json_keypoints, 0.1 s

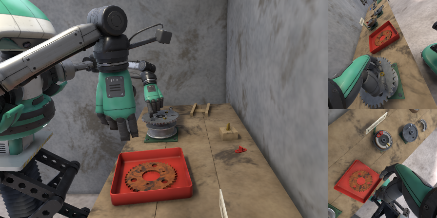R 449 -311 1059, 0 65 -76, -1 -76 -65, 39, tips 16 19 124, 24 74 125, 6 73 125, -10 40 66, -22 39 60. L 501 117 910, -1 1 -100, -12 99 1, 6, tips 16 -31 106, 19 -60 108, 7 -45 63, -10 -42 56, -22 -41 51. Base. Camera 496 -802 1249, 6 95 -32, 99 -9 -7
{"right": {"points": [449.3, -388.1, 1150.6, 449.6, -288.0, 1078.1, 449.0, -333.1, 1039.9], "thumb": [15.6, 19.5, 124.0], "index": [24.0, 73.6, 125.2], "middle": [6.2, 73.4, 125.1], "ring": [-10.1, 40.4, 65.8], "little": [-21.5, 39.0, 59.6]}, "left": {"points": [501.5, 116.4, 1030.0, 499.1, 130.3, 910.1, 502.4, 104.2, 909.9], "thumb": [16.5, -31.3, 106.4], "index": [19.1, -60.4, 108.4], "middle": [6.6, -44.9, 62.8], "ring": [-9.9, -42.3, 55.9], "little": [-22.0, -41.4, 51.2]}, "base": [0.0, 0.0, 0.000]}

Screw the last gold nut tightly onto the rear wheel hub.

{"right": {"points": [449.1, -388.1, 1150.5, 449.5, -288.1, 1078.0, 448.9, -333.1, 1039.9], "thumb": [15.5, 19.2, 124.1], "index": [24.0, 73.5, 125.2], "middle": [6.3, 73.4, 125.1], "ring": [-10.1, 40.2, 65.2], "little": [-20.6, 39.2, 59.4]}, "left": {"points": [501.3, 118.0, 1031.6, 492.1, 131.8, 911.8, 508.5, 105.1, 911.5], "thumb": [17.5, -29.3, 106.4], "index": [18.1, -66.4, 108.4], "middle": [6.6, -43.9, 69.8], "ring": [-9.9, -39.3, 58.9], "little": [-22.0, -40.4, 55.2]}}
